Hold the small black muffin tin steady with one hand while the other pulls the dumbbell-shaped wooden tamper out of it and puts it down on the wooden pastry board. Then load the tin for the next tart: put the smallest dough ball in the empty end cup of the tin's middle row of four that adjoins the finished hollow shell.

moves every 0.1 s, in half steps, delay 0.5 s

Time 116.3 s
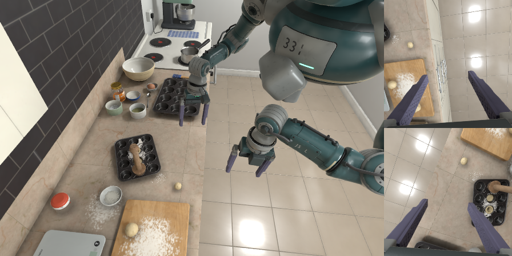C545 R505659412492599487403489477080e545595462 L544648348493599509599508490080e596594314

hold
Le495490491
Le487474475
Le480460466
Le476452467
Le474450469
Le473448473
Le471448477
R500498500500500500482 L498498502502500500460e472448483
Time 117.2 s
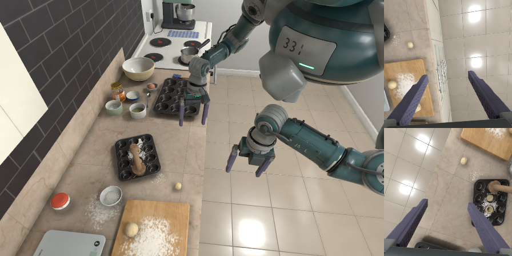C545 R505659411492599487403489477080e545595462 L544648348492599509599508490080e595592312

R494492499498500500500 L489494507506496501460e479464492
R488482497496502498500 L476486517510492503460
R473462493492504497500 L457476529517484506460
R460444489486508498500 L438464540523478509460
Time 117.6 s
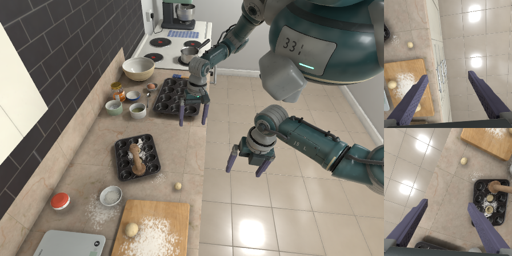C545 R505659411492599487403489477080e545595462 L544648348492599509599508490080e590582306

R448428486482510498500 L427460545529476511460
R444420487481510496500 L423456549531474510460
R442416485481510496500 L425456547529474511460
R442416485479510494500 L425456547529474511500
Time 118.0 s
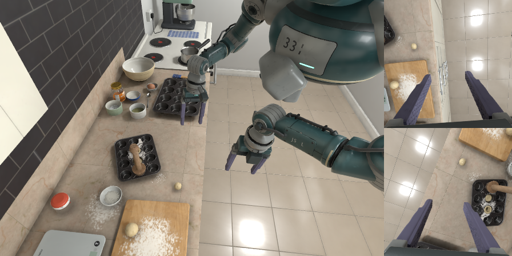C545 R504657411493599485403490478062e544594462 L541646350491599513599510494063e585575304

R442416485479510494500 L423456548530474513500e478502521
R440414485479510496500 L423456548530474513500
R440414483479510496500 L425456545530474513500
R440416485479510496500 L425456545531474510500
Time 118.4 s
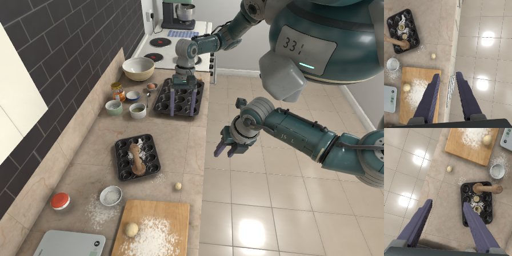C545 R494642408493596474402489485062e538593463 L527638359481594530598516514027e582576307

R440414485479510496500 L423454544531474510500
R442416485479510496500 L423454544529474511500
R440414485479510496500 L425454543529474511500
R440414485479510496500 L425454543530472513500
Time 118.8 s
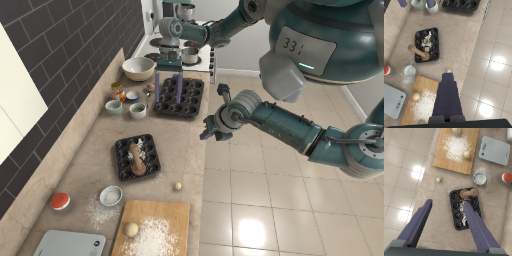C545 R482625405494592461401491494062e528590461 L511629368467584543592518535000e578576311

R440414485479512496500 L422454542530472513500e477500543
R440414485479512496500 L424454541530474513500
R444420487479510496500 L424454541529474511500
R448426488481508496500 L426456539527474511500
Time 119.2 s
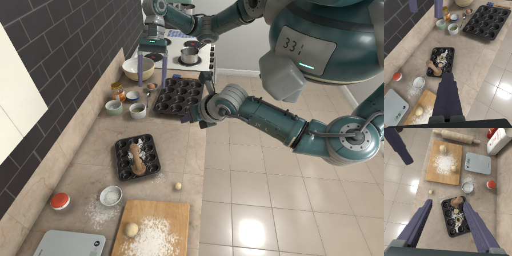C545 R470608402494585448400494501062e517584458 L496620377454571552583514554000e573578318

R463444490486506498500 L440462533523478509500
R475462493492506499500 L456474523517484506500e484488536
R488484497496504500500 L477486511508492503500e490488515
R494494499
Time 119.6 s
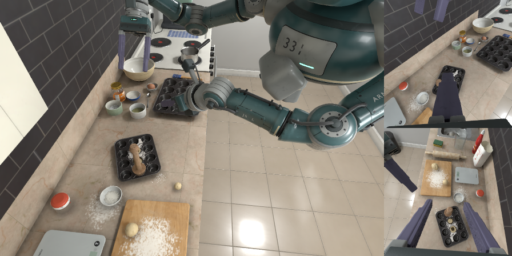C545 R458591399492578438400497509062e508575454 L481611386439556556571508570000e569579327

hold
hold
L500502500
R500506500 L500506500
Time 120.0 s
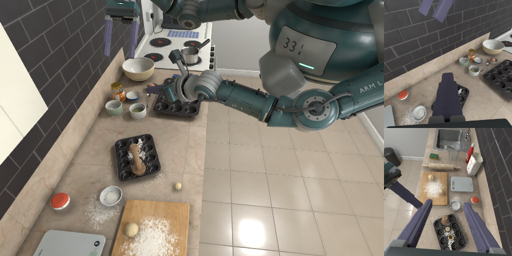C545 R451581398491572432401501514062e502568450 L470605392429545554561500580000e565577337

R500512500e500510504 L500512500e500514500
R500520500e500518504 L500520500e500522500
R500526500e500526502 L500528500e500530498
R500532500e500532500 L500532500e500532500
R500540500e500540500 L500540500e500540500
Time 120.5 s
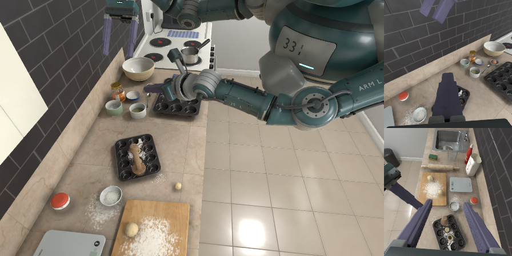C545 R451581398490572431401500514062e502568450 L470604392428544554560500580000e564576338

R500546500e500546500 L500546500e500546500
R500552500e502552500 L500552500e500550500
R500558500e502554500 L500558500e502552502
R500556500e502552502 L500556500e502552504
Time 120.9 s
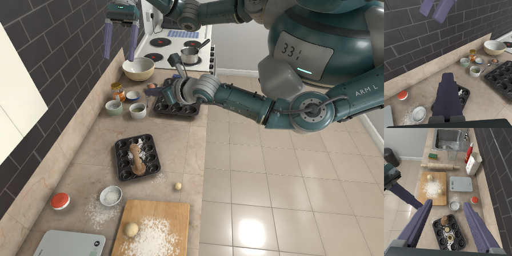C545 R451584398490572431401500514062e502571451 L470608392428544554560500580000e564580338

R500554500e502552500 L500554500e502550502
R500548500e500548500 L500548500e500548500
R502548500e500548500 L500548500e500548500
R500548500e500548500 L500548500e500548500
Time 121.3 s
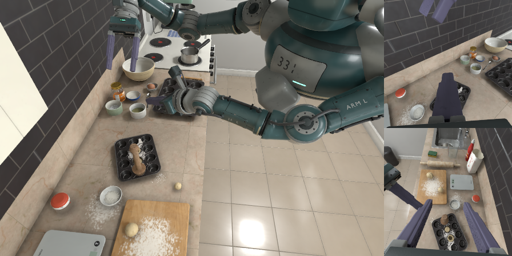C545 R451594398490572431401500514062e502580451 L470617392428544554560500580000e564589338

R500548500e500548500 L500548500e500548500
R500548500e500548500 L500548500e500548500
R500544500e500546500 L500544500e500546498
R500546500e500546500 L500546500e500548500
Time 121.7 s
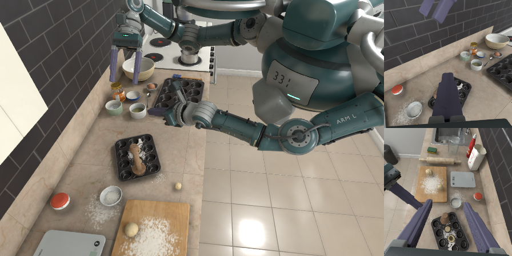C545 R451604398490572431401500514062e502590451 L470628392428544554560500580000e564599339

R500548500e500548500 L500548500e500548500
R500548500e500548500 L500548500e500548500
R500548500e500548500 L500550500e500548500
R500546500e500546500 L498546500e500548500
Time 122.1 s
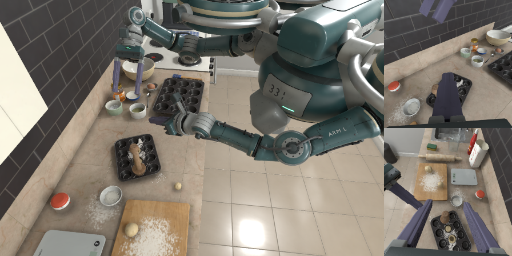C545 R451614398490572431401500514062e502600451 L470637392428544554560500580000e564608339

R500548500e500548500 L500548500e500548500
R500550500e500548500 L500548500e500548500
R500548500e500548500 L500550498e502548498
R500548500e500548500 L500550500e500548500
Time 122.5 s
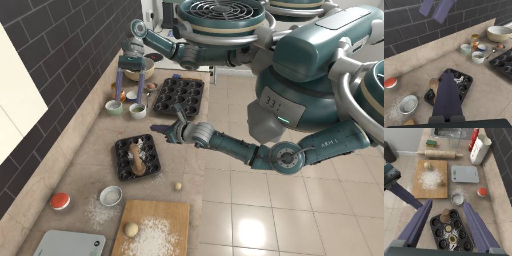C545 R451623398490572431401500514062e502610451 L470647392428544554560500580000e564618339

R500546500e500546498 L500546500e500548498
R500548500e500548500 L500546500e500548500
R500548500e500548500 L500548500e500548500
R500550500e500548500 L500550500e500548500
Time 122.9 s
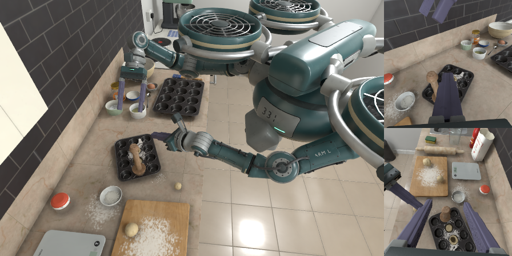C545 R451633398490572431401500514062e502619451 L470656392428544554560500580000e564627339

R500550500e500548500 L500550500e500548500
R500548500e500548500 L500548500e500548500
R500546500e500546500 L500546500e500548500
R500544500e500546498 L500544500e500548500
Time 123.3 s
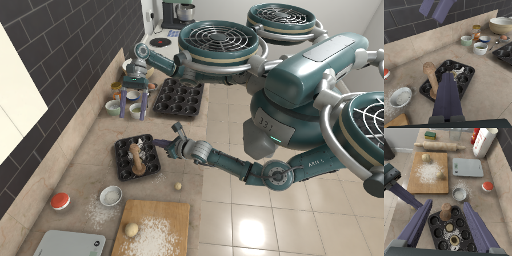C545 R451643398490572431401500514062e502629451 L470666392428544554560500580000e564637339

R500546500e500548498 L500546500e500548500
R500548500e500548500 L500548500e500546500
R500548500e500546500 L500548500e500546500
R500546500e500546500 L500546500e500546500
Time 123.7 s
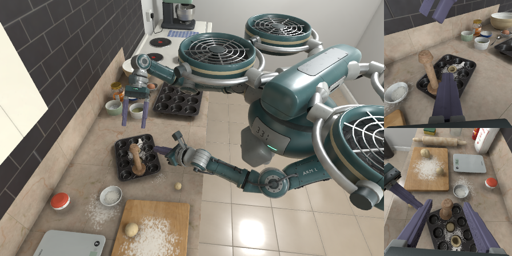C545 R451652398490572431401500514062e502638451 L470676392428544554560500580000e564647339

R500544500e500546500 L500544500e500546498
R500548500e500548500 L500548500e500548500
R500548500e500548500 L500548500e500548500
R500544500e500546500 L500544500e500546498
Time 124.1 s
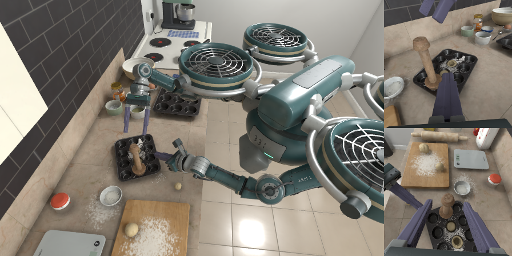C545 R451661398490572431401500514062e502648451 L470685392428544554560500580000e564656339

R500536500e498542498 L500536500e500544496
R500530500e498536498 L500532500e500538496
R500524500e498526500 L500524500e500528498
R500518500e500516500 L500516500e500518500
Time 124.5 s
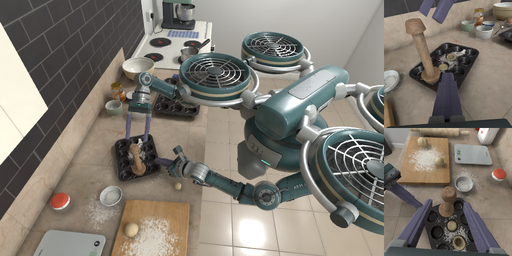C545 R451671398490572431401500514062e502657451 L470694392428544554560500580000e564665339

L500508500e500508500
L500504500
hold
hold
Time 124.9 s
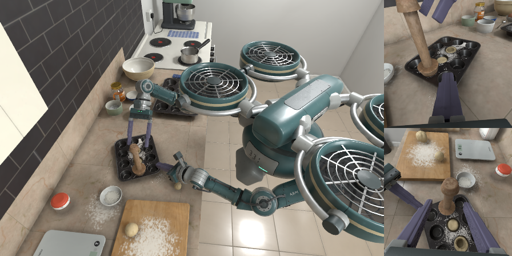C545 R451678398490572431401500514062e502665451 L470702392428544554560500580000e564674338

hold
L498506500
L498514500500498502500e498498500
L496522502
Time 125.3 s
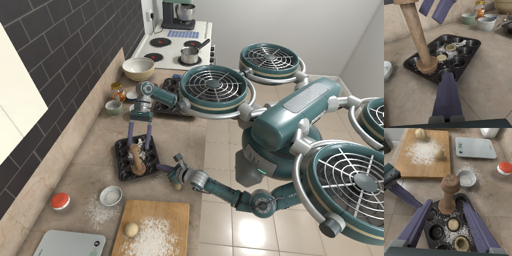C545 R451680398490572431401500514062e502668451 L470704392428544554560500580000e564676338

L496524500e497496504
L498520502
L500512500
L500508500e498494500
L500506500
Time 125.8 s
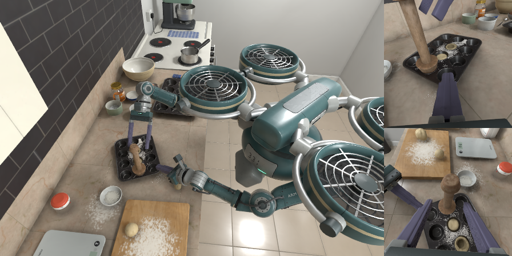C545 R451681398490572431401500514062e502667451 L469706392428544554560500580000e564676338

L500506500
L500508500
L500508500e498496500
hold
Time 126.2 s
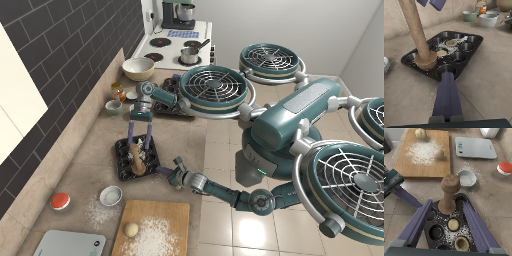C545 R451681398490572431401500514062e502668451 L469709392428543554560500580000e563676339

hold
hold
R502502500
R500510496
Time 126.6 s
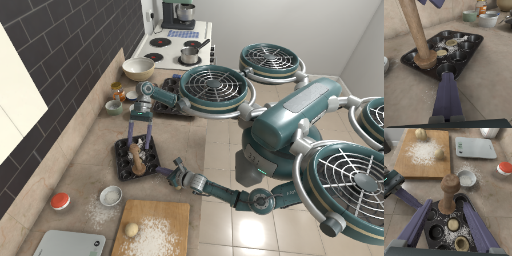C545 R451681398490572431401500514062e502667451 L469710392427543554560500580000e563675339

R499520488
R497536476
R496546466498498500500
R495552460
R495548462500500500500
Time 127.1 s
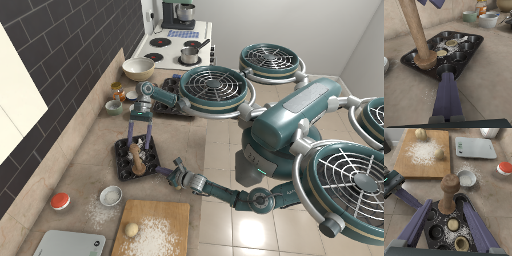C545 R451681398490572431401500514062e502668451 L468710392427542554560500580000e563674339

R496538468
R497524478
R499512488
hold
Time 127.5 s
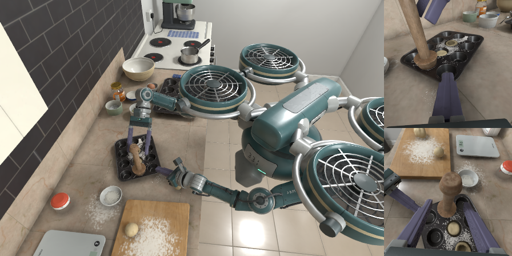C545 R450687394491572431401500513062e502671449 L468710392427542554560500580000e563674339

hold
R502500500500500500460
R502500500500500500460
R502502500500500500460
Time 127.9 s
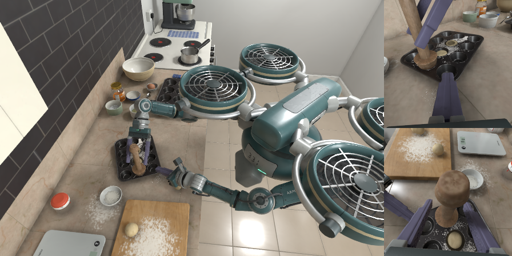C545 R449694387491572431401500513062e502675445 L468710392427542554560500580000e563674339

hold
R500500500500500500460
R500500500500500500460
R500500500500500500460
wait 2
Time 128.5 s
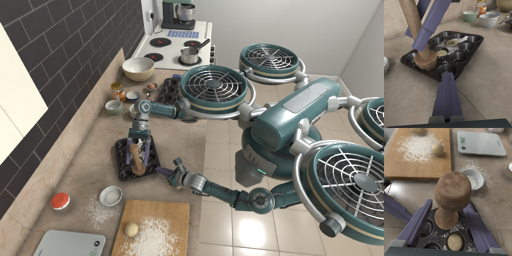C545 R449695387491572431401500513058e502675445 L468710392427542554560500580000e563674339

hold
R502500500
R502492502
R502480502
